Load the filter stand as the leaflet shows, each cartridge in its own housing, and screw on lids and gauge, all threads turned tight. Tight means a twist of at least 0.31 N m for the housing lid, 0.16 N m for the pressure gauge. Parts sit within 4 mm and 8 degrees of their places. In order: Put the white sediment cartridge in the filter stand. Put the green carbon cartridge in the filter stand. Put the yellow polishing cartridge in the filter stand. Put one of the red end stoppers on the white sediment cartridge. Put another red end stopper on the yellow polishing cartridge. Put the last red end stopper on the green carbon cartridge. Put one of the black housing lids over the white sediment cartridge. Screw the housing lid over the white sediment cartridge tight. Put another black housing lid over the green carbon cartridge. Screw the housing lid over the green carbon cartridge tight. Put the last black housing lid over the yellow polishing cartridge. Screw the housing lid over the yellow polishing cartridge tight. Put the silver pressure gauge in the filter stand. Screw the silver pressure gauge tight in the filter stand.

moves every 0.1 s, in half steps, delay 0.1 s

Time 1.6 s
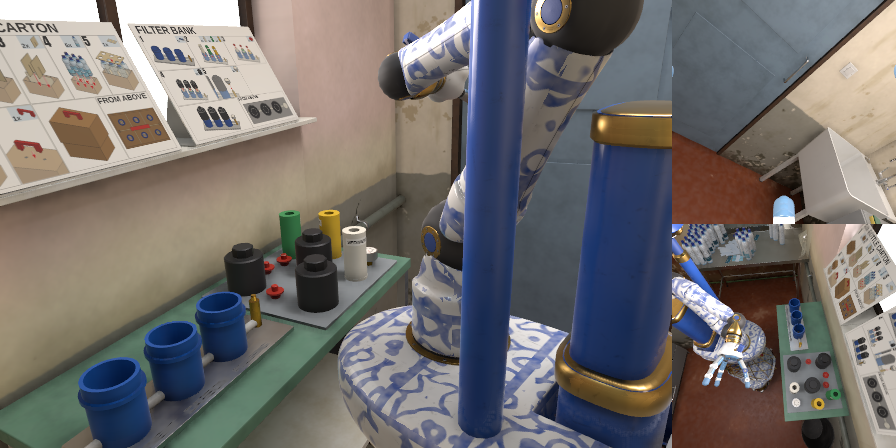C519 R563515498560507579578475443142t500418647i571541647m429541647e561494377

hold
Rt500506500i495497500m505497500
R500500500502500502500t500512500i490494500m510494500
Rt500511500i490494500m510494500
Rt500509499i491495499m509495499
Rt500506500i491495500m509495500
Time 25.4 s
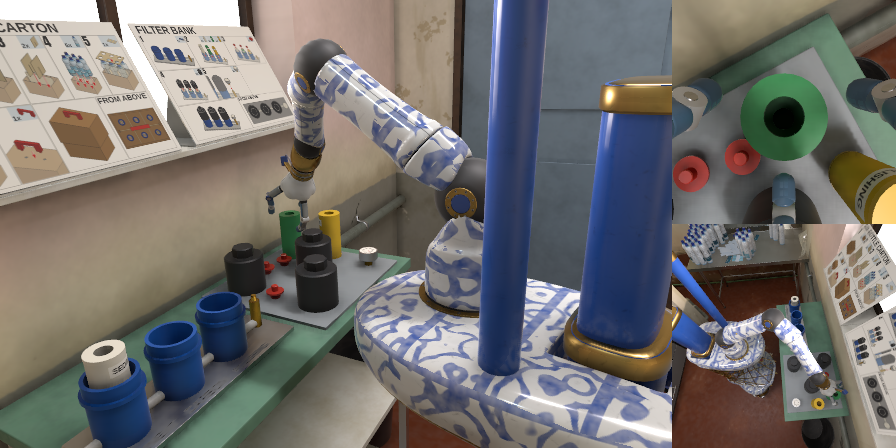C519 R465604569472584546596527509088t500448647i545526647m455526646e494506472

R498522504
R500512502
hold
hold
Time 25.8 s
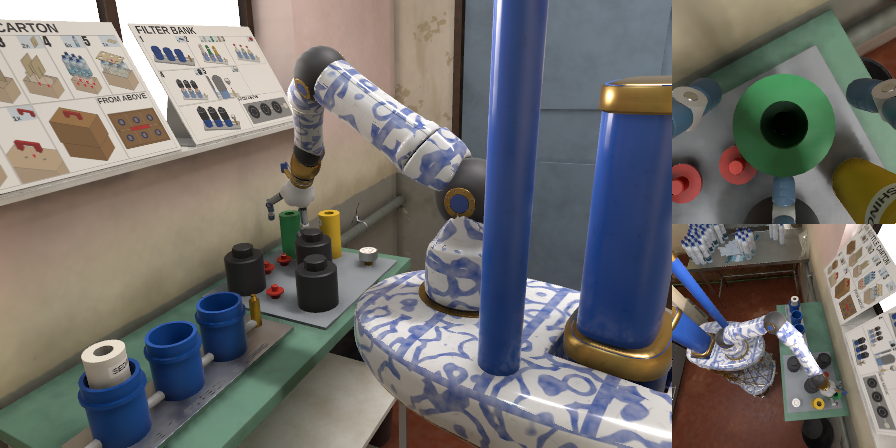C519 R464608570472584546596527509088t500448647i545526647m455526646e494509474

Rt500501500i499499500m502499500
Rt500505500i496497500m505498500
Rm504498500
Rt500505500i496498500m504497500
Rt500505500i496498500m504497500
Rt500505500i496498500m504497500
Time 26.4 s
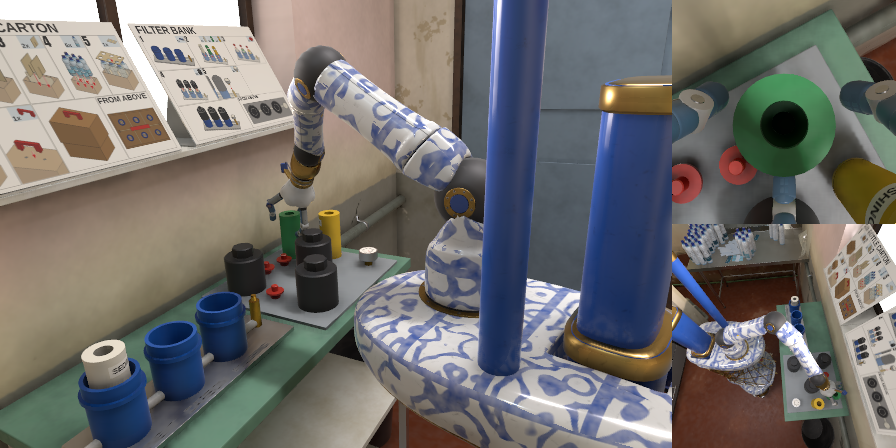C519 R464608570471584546596527509080t500452647i542524647m458524646e494509474

Rt500505500i496497500m504498500
Rt500505500i496497500m504498500
Rt500505500i496498500m504498500
Rt500505500i495498500m504498500
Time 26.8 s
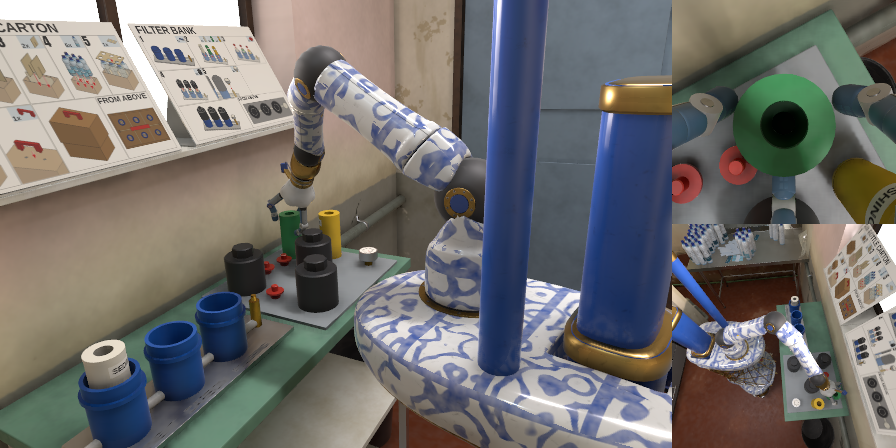C519 R464608570471584546596527509067t500459647i537521647m463521647e494509474

Rt500505500i495498500m504498500
Rt500501500i495497500m504498500
Rt500499500i500499500m504498500
Rt500508498i492495498m508495498
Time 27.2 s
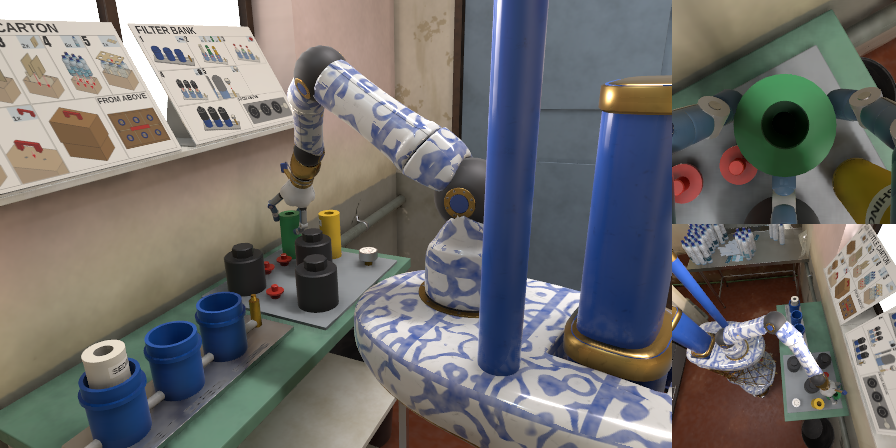C519 R465608570471584546596527509059t500462647i533519647m468518647e494509474

Rt500517495i481489493m518490494
Rt500525491i472484487m527485488
R500498500t500523492m527485488
R500488500i474483488
R500472500t500521492i474482488
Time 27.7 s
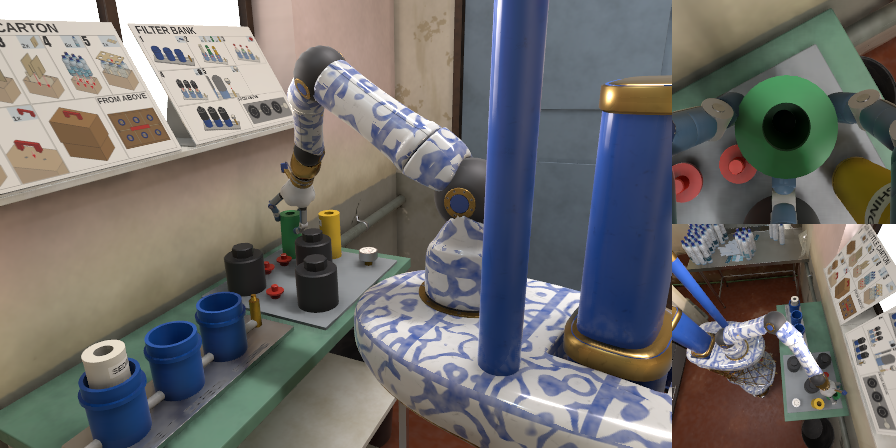C519 R465608569472584546596527509054t500466646i530519646m469517646e494509474

R498454498500498500500m523487489
R497436492500496498500i474481487m522489490
R492426471498492496500
R488422449498490496500
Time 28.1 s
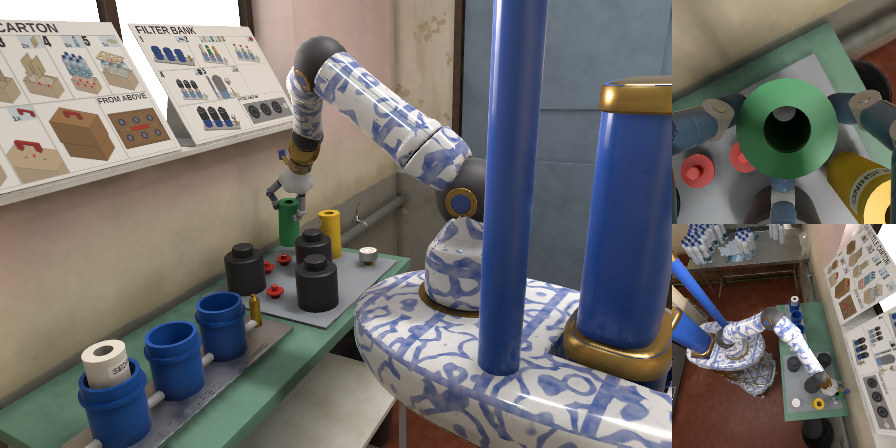C519 R464597568471584545596526511052t500467646i530520646m472515645e494505470

R482426424498486494500i475480487m523489490
R474434402496482494500
R471448387494480494500
R469460383495478492500i475480488
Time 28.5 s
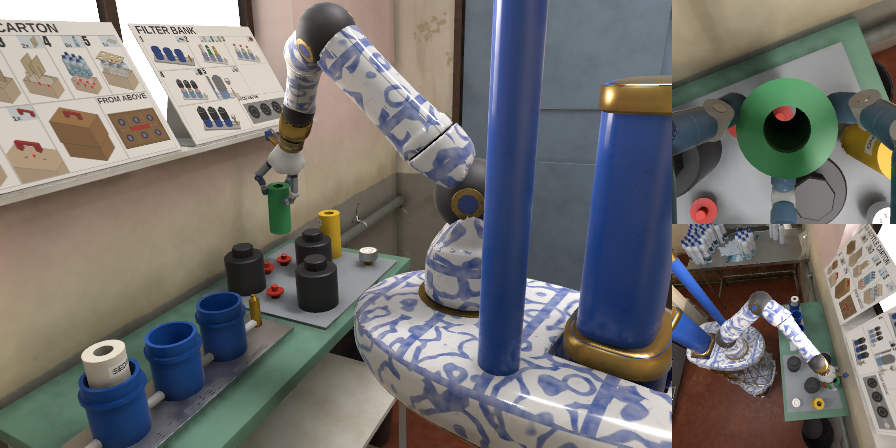C519 R459582550470586541595523522052t500467646i531519646m472516645e497494456

R467468381495476492500e522464422
R468474377495474492500e526468426
R468476377495472492500i475479488m522490491
R468478377494472494500
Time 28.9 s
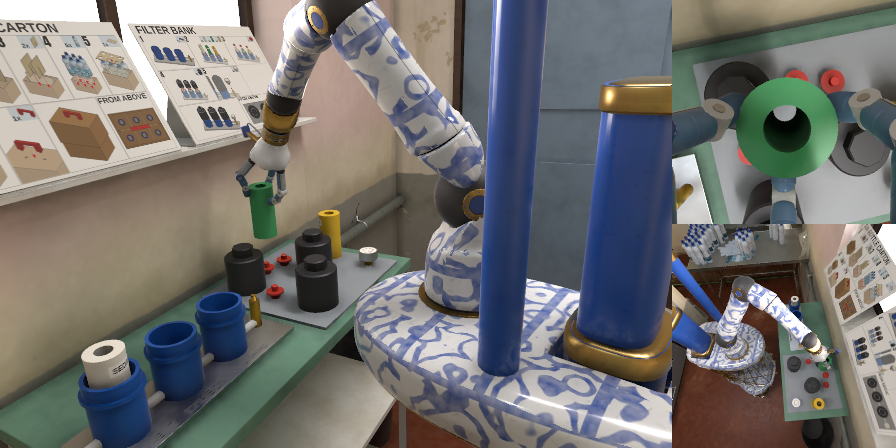C519 R453576524468589532590518539052t500467646i531519646m472516645e503485440

R468478377494472494500
R466478375494470494500
R466476375494470496500
R468476377494470496500
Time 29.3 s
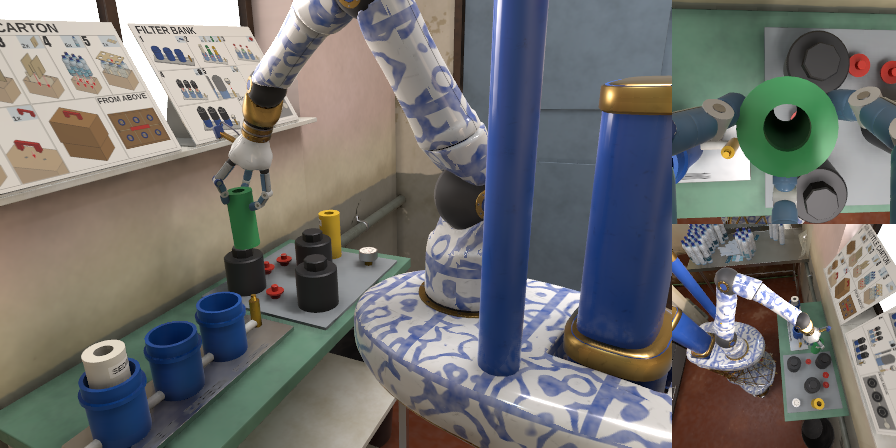C519 R446571498466591523581516556052t500466646i532518647m473516645e513479428

R468478377496470498500
R468478377496470498500
R468478375494472498500i475479487
R466478375496474500500
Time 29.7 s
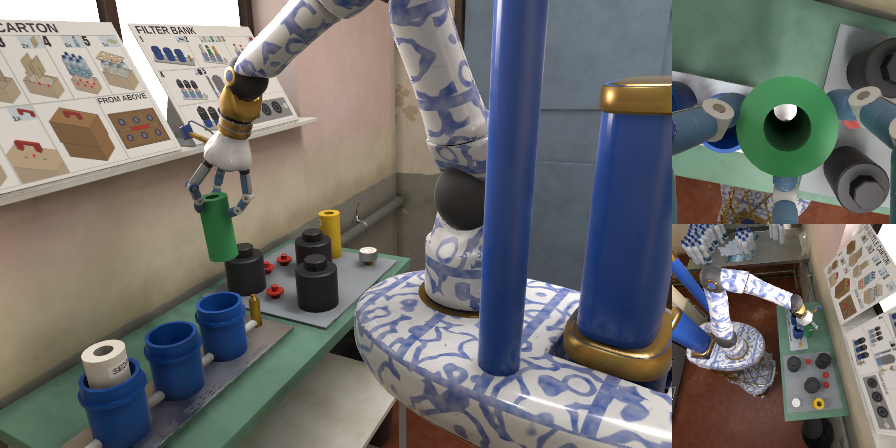C519 R439566471464592513567516572052t500466646i532518647m473516645e522475422

R466482375496474500500e518498477
R468488375496476500500
R469500383496480502500i474480487m519489492
R472512393498482502500
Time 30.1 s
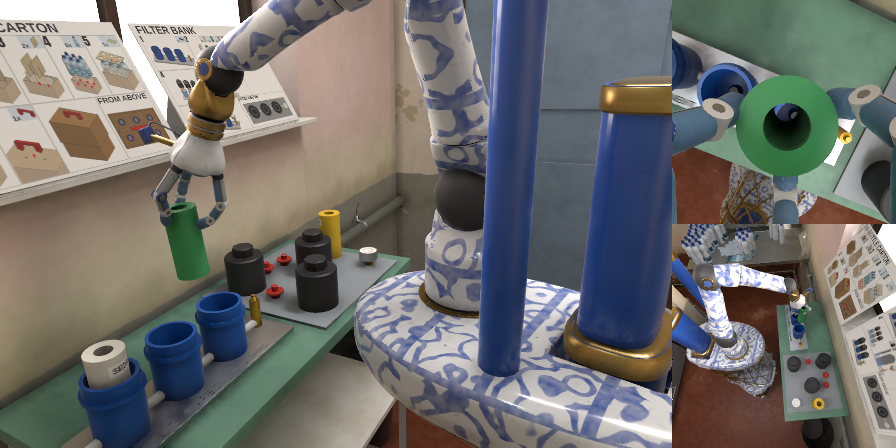C519 R432563445463593505554517583052t500466646i533517647m474516645e527474417

R479530416498486502500
R485546439498488502500
R492550469
R499544490498496500500t501521492i473480487m518489492
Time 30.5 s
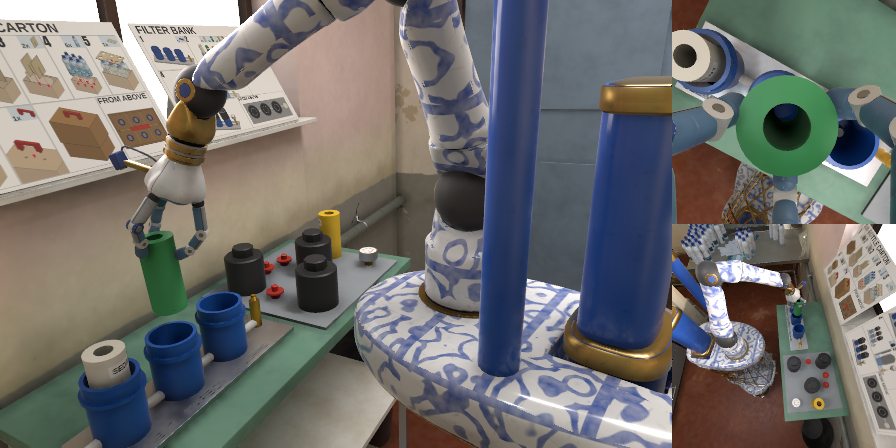C519 R428571428462593500545518587052t500466646i533517647m474516645e524476412

R500526500
hold
hold
Rm517490493
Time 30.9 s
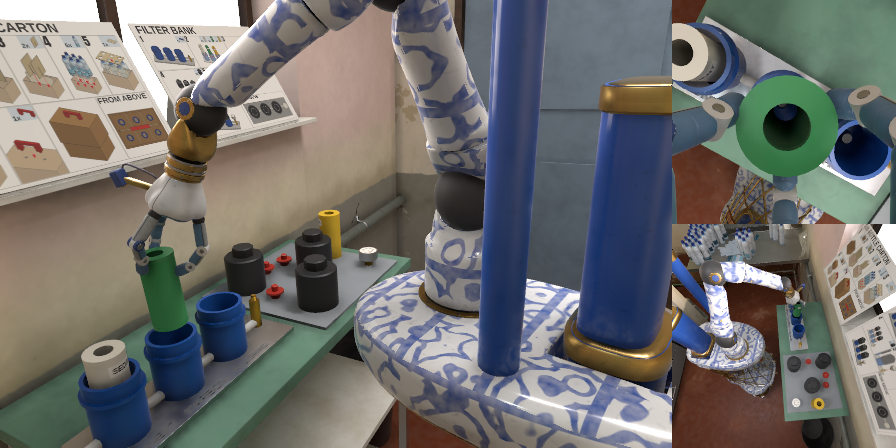C519 R428576428462593499544519588052t500466646i533518647m474516645e520478411

R502500500
R502510498500500506500
R504522496497500510500
R506534498497500508500
R504544500
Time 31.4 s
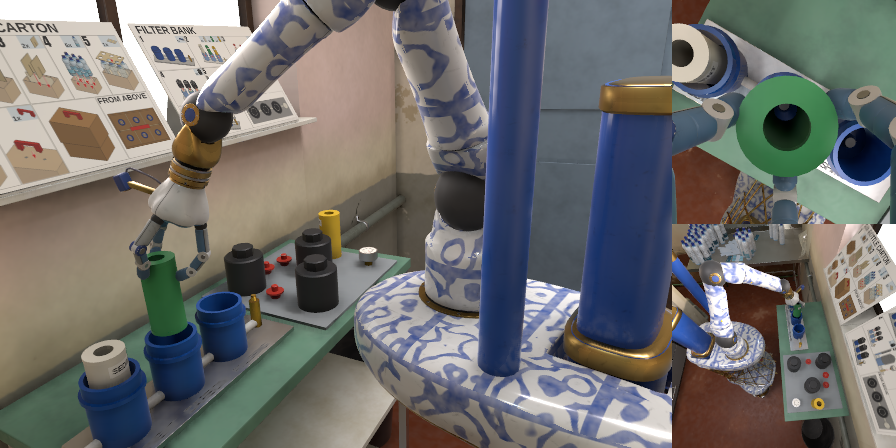C519 R428578427459591498544521587052t500466646i532518647m474516645e521477412

R502552500t501521492i473480486m516490493
R502556500
R502554500
R502550500
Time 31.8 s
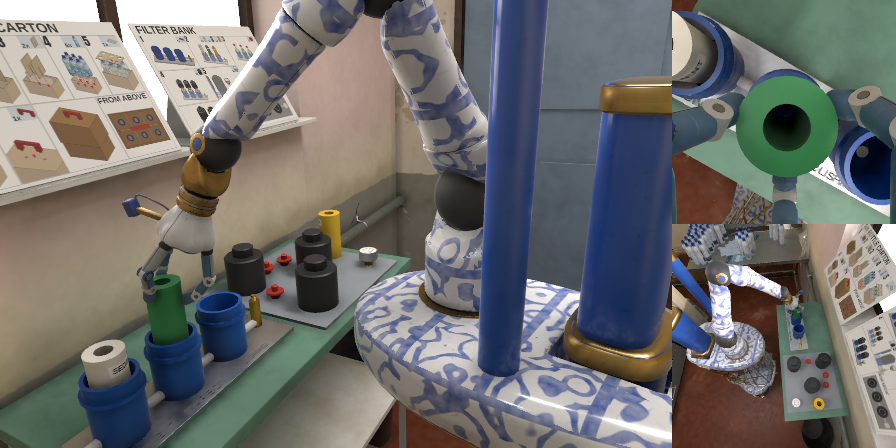C519 R429589427458591498543522587052t500466646i532518646m473516645e515479413

R502542500
R500534500t501521493m515491494
R500526500t501521493
R502518500t501521492
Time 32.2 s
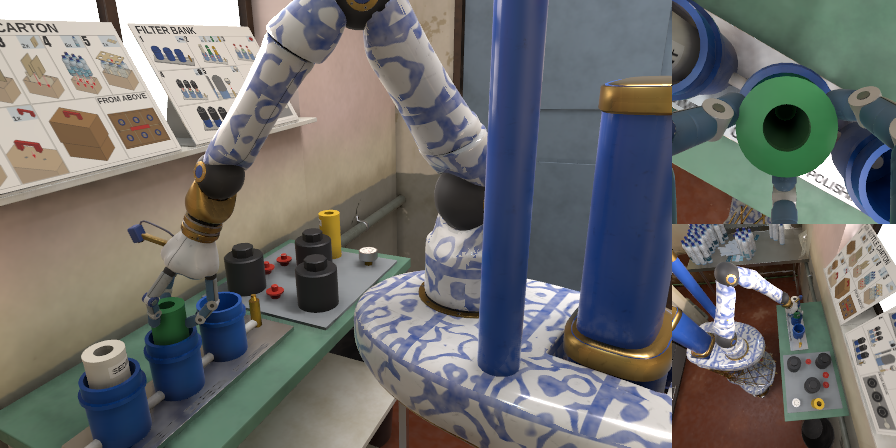C519 R429599427458591498543522587052t500466646i532518646m473516646e509482415

R502510500t501522492
hold
Rt501521492
hold
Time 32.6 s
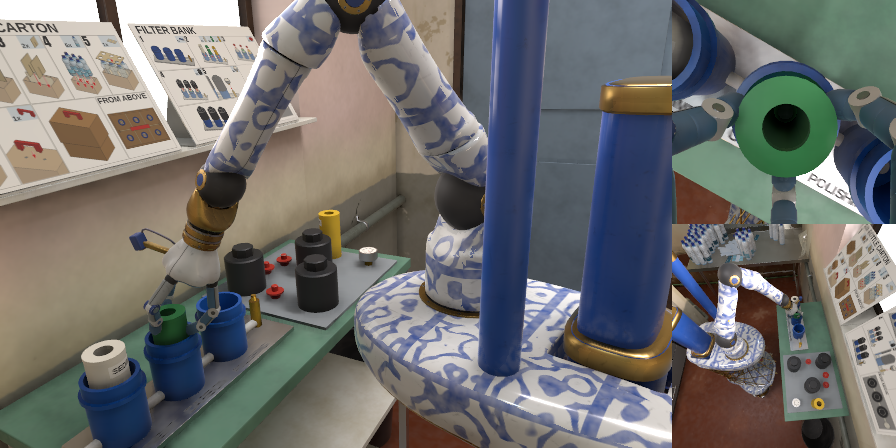C519 R429602427457590498543522587052t500466646i532518646m473516646e507483417

R500498500
hold
Rt501522492i474479487
hold
Rt501521493i474482488m514492495
R500500500t501510497i488490496m507496498
Rt500499500i500499500m500500501
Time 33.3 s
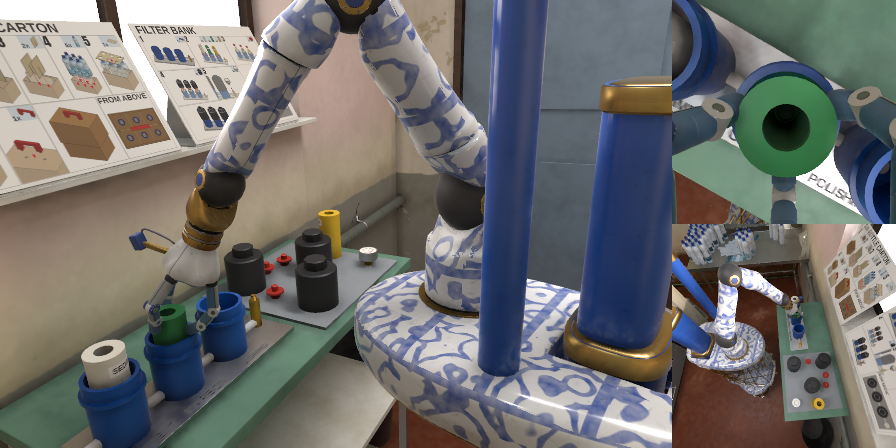C519 R429602427458591498543522587052t500466646i532518646m473516646e507483416

Ri501500500m499500500
Rt500499500i501501500m499501500
Rt500499500i501501500m498502500
Rt500498500i502501500m496502500
Rt500491500i507504500m487507501
Rt500486500i511507500m480512500
Rt500488500i509506500m476514500
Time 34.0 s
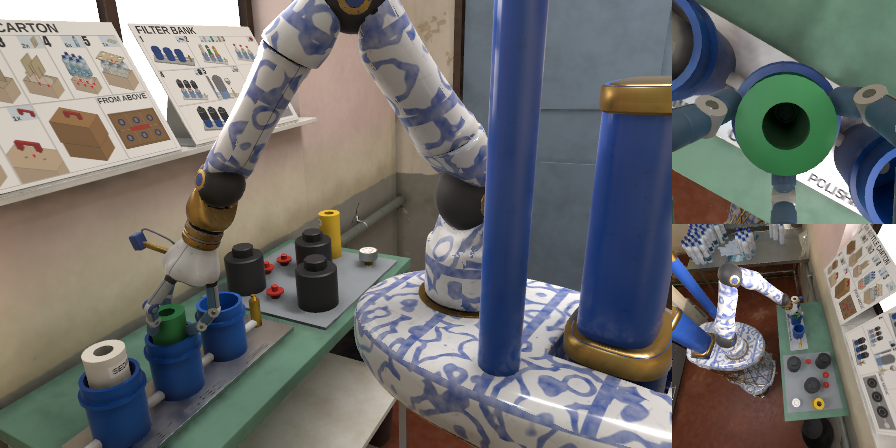C519 R428602427457590498543522587061t500460647i537520647m471516645e507483416

Ri505503500m475515500
Rm475515500
Rm474516500
Rm473516500
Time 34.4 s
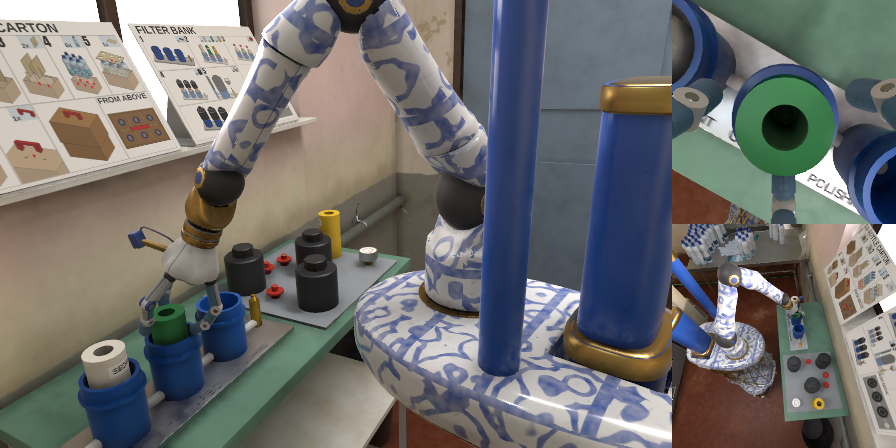C519 R428601427457590498543522587080t500448647i545526647m465520644e507483416

Rm472517499
Rm471517499
Rm470518499
Rm469519498
